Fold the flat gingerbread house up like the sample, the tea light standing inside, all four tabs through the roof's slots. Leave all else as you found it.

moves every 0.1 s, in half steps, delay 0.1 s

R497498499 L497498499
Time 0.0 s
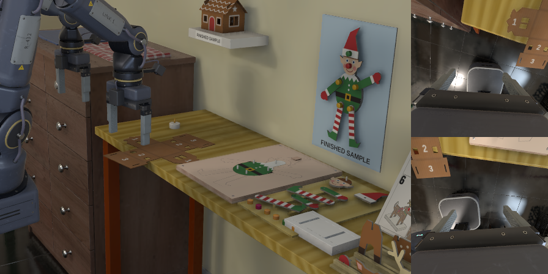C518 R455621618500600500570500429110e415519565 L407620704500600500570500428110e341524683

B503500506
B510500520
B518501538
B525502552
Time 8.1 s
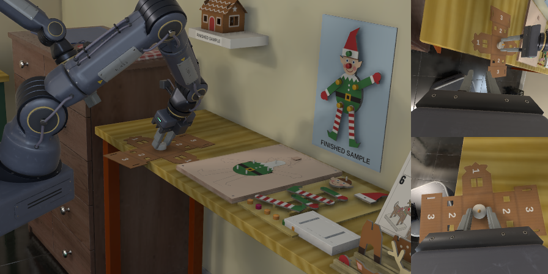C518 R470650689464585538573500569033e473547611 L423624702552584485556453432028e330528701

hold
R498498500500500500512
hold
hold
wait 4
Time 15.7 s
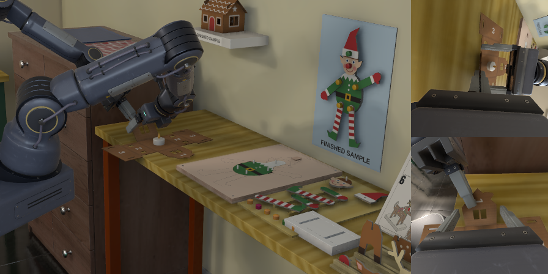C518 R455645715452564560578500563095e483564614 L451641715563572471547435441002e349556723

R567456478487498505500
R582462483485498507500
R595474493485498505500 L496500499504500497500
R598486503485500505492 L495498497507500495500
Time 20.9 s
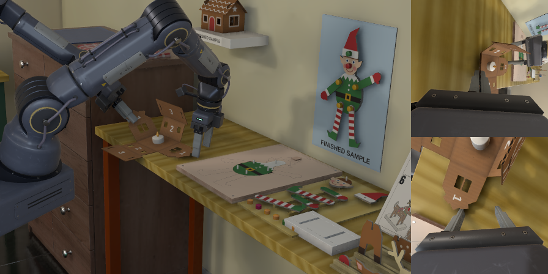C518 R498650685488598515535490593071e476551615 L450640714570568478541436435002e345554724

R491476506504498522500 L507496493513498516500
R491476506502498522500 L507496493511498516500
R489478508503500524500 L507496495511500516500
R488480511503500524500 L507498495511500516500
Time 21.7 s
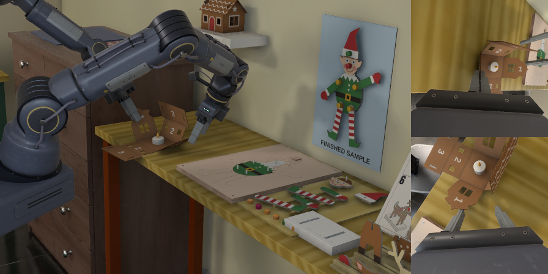C518 R495642688459589519535496594071e481559615 L452639712552585490555458428002e360542704

R483486518504500522500 L507498493513500516500
R483486518504500522500 L507498493513500516500
R480484522504500522500 L508498490520500518500
R471484528506500521500 L511498485525500522500
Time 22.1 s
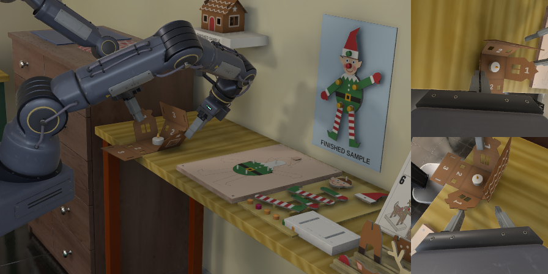C518 R491639692444580521535500594071e484566619 L454638711540592500560474425002e370540691

R456490515505502513500 L511498484529500523500
R445500499503504505500 L511498484529500521500
R451498489502508500500 L506500489519500513500
R465496487500514500500 L503502495
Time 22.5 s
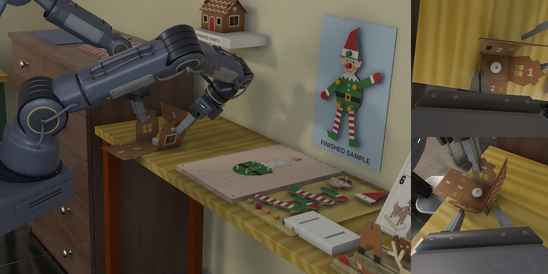C518 R484638695438574524536500593071e484566617 L456638708526595517562497422002e377541678

R473494489500520500500
R480496490500520500500 L500504500
R486496493500514500500
R491498496500510500500
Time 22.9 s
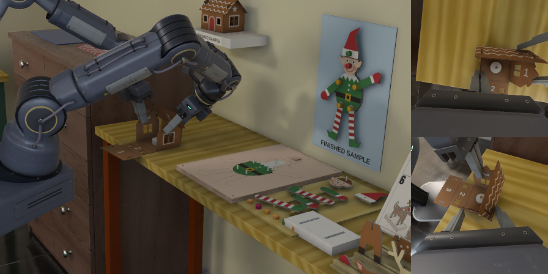C518 R477637692442574533548500588071e481558610 L457638707524595519562500422002e379541676

R491498498500506500500
R491498498500506500500
R493498497
hold
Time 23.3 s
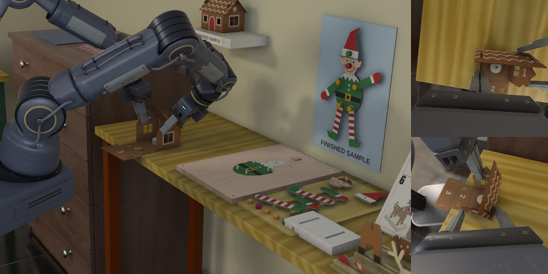C518 R476637692443574535552500585071e480557608 L457638707524595519562500422002e379541676

hold
hold
R498498500500502500500
hold
R495498497
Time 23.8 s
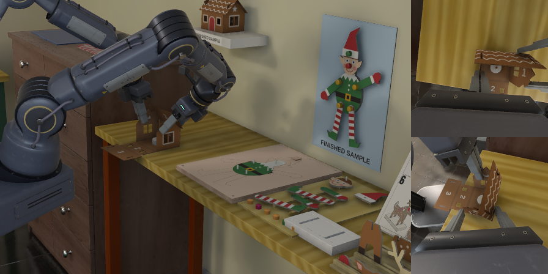C518 R476637692443574536554500584071e480557608 L457638707524595519562500422002e379541676

R493500495
hold
R498498498500500500497
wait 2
R498500500500500500496
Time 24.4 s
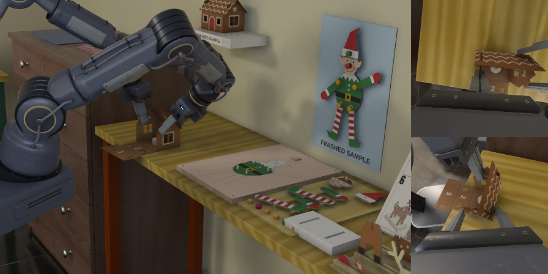C518 R476637691443574536554500584071e480557607 L457638707524595519562500422002e379541676

R498500500500500500509
hold
R496498499
hold
hold
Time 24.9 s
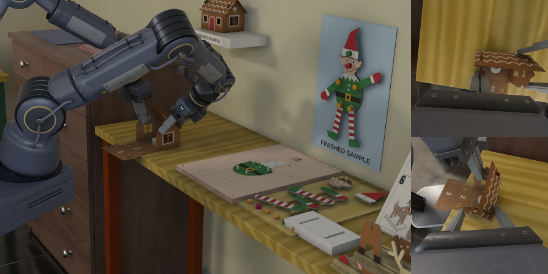C518 R476638691444574536554499584071e480557607 L457638707524595519562500422002e379541676

hold
R500496498500492500500
R502496498500484500500
R503496495500480500500
R501494496500478498500
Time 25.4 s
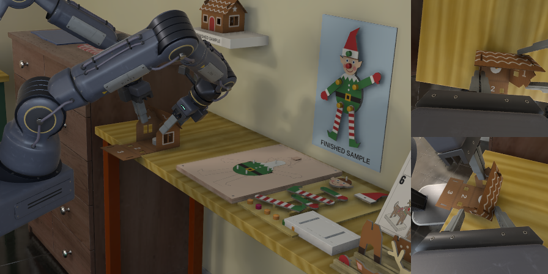C518 R476637691442574533549500587070e481558609 L457638707524595519562500422002e379541676

R498486490500470498500
R493482487500464500500
R493492485500460500500
R496504489498462500500
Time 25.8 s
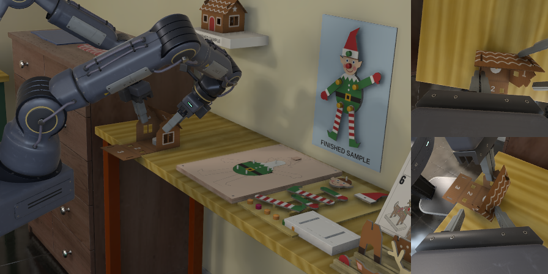C518 R476635689436574520530499596070e482560613 L457638707524595519562500422002e379541676

R495508493498476500500
hold
hold
R493504497 L500504500502498500540
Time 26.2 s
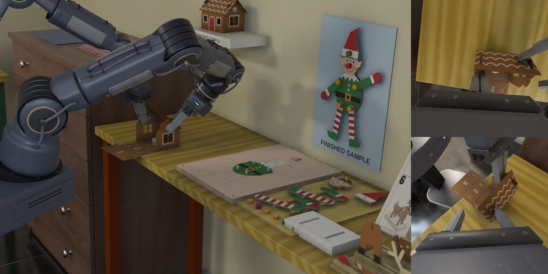C518 R477635688434575510513499599071e482563617 L457638707524595519562500422002e379541676

R497500496 L500504500502498500540
L500504500502498498540
R497500496498498500500 L500504500502500498540
L500500500502500498538
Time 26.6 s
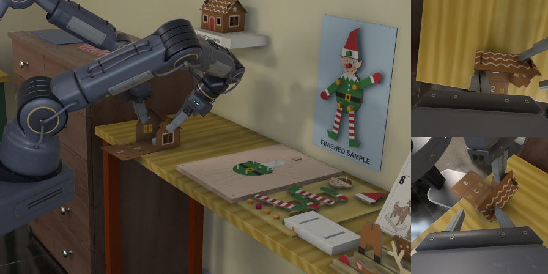C518 R477635688434574509513499599070e483563617 L457638707524595519562500422010e379541676

L498496498500500500500
hold
hold
hold
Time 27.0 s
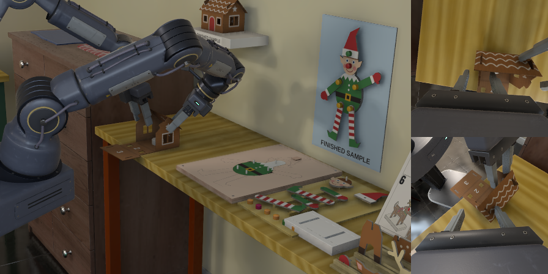C518 R477635688434574508512499599070e483563617 L457638707524595520562501422048e379541676

hold
L478492480
L457486458498500500500
L442486434
L440498422498500502500
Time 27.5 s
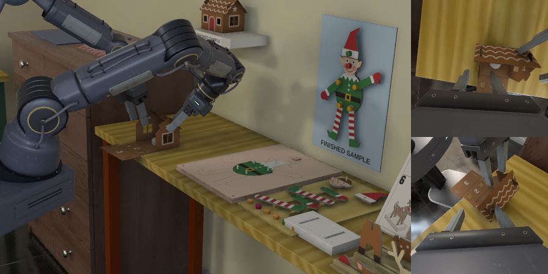C518 R477635688434574508512500599070e483563617 L453637703524595519562500422048e376538673

L442512414
L448524413498498502500
L453538416496498503500
L457546419496500503500
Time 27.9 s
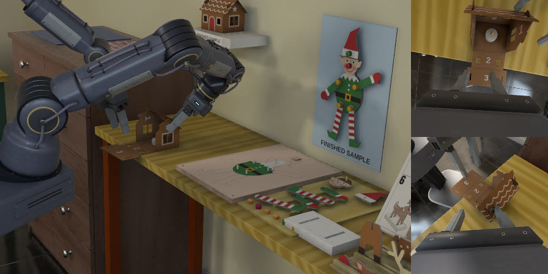C518 R477635688434574508512500599070e483563617 L441639686523596518562500422048e370531663

L466552433
L478554453498500502500
L495552483498500502500
L511542504
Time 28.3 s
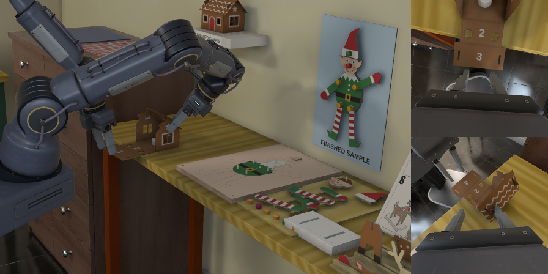C518 R477635688434574508512499599070e483563618 L434650672521596517563500422048e373533654

L517494515500500498500
L515444515503500495500
R496500499 L522418518505500493500
L532416526507500493500
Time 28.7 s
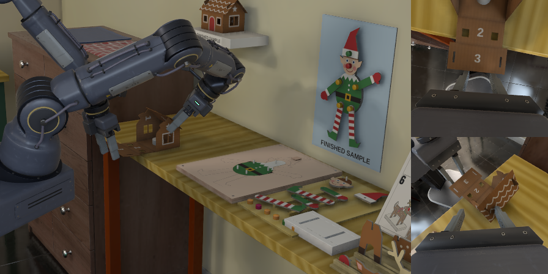C518 R477635688434575509512499599071e483563617 L437650674521596517562500422048e374534655

L542422535506500491500
L549432541508500490500
L554448546508498490500
L556460548507498493500
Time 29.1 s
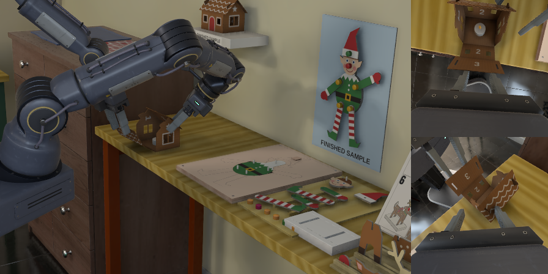C518 R477635688434575509513499599071e483563617 L445634680527594521562500421048e369530657

L559474549507500493500
L558486547506500491500
L544500536505500493500
L530510527
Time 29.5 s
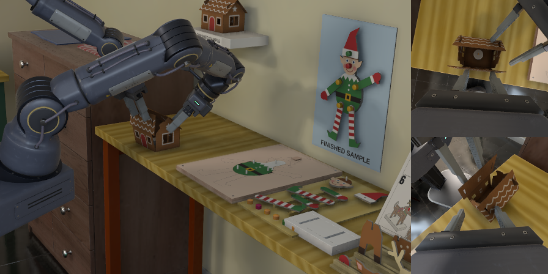C518 R477635688434575509512499599070e483563617 L458629690532591525562500422048e374534661

L520512516
L513514512
L508514509
L505514507
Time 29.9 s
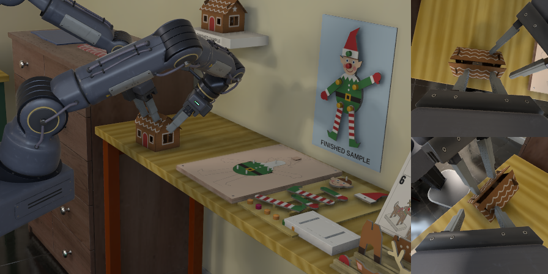C518 R477635688434575509512499599070e483563617 L463631694533591526562500422048e378538663

L503510504
hold
L501508504
hold
R496498499498500500539 L498506502500500502540
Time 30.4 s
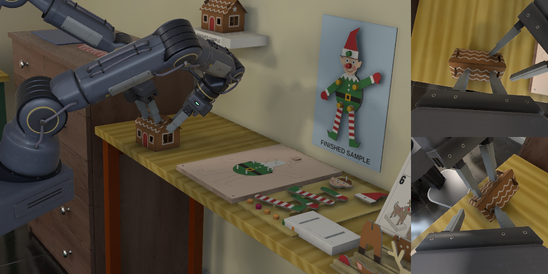C518 R477635688434575509513499599071e483563618 L464632695534590526562499422047e379539664

R503486504498510500500 L489490498499502504540
R511470506500520502500 L476472495497506507540
R523452504502526500500 L460450496496508509540
R532446496500528500500 L445438501496510509540
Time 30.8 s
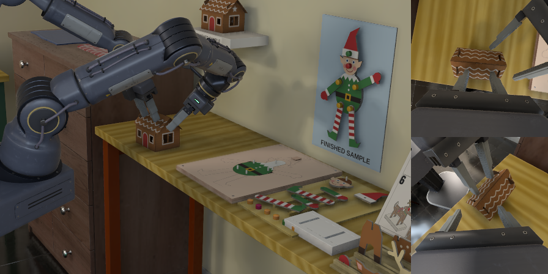C518 R478632689434574513520500598093e482562616 L462630695532592524560500420048e377537665

R540448488500528500500 L437438511495510507540
R545456479500528500500 L436444519495510507533
R544462473500528500500 L438450525494508509500
R544466467500528500500 L436452529494508509500
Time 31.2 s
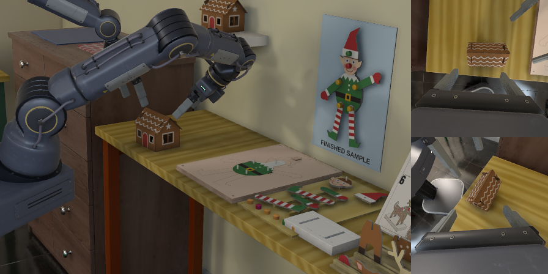C518 R488621686439574528542500591110e479555608 L449616697528594518553500415110e361527672

R533476473500526500500 L449464522495510507500
R524484479500526500500 L461474518495508507500
R510492490500516500500 L479488508497504505500
L492496502498502502500
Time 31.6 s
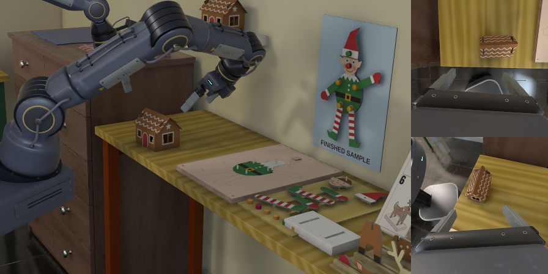C518 R495617681445574538557500582110e477551603 L440610702524596513549500413110e355524675

hold
hold
L498498500
hold
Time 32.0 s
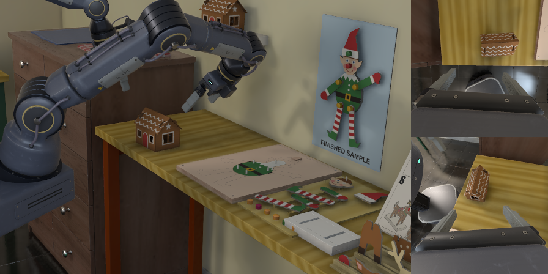C518 R495617681446574539559500581110e476551602 L439609702523597512548500412110e355524676

hold
hold
hold
hold
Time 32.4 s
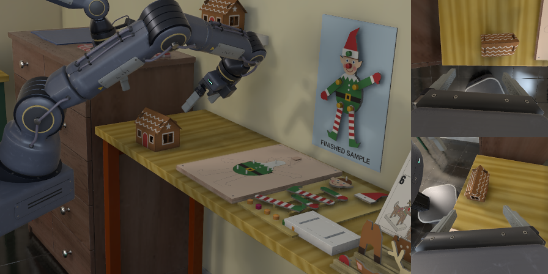C518 R495617681446574539559500581110e476551602 L439609702523597512548500412110e355524676

hold
hold
hold
hold
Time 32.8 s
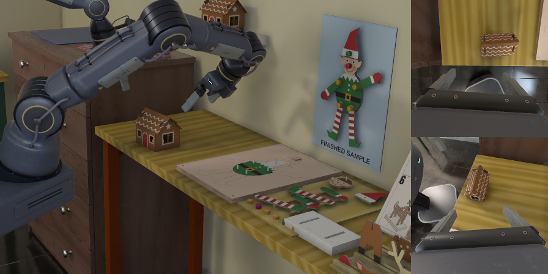C518 R495617681446574539559500581110e476551602 L439609702523597512548500412110e355524676

done
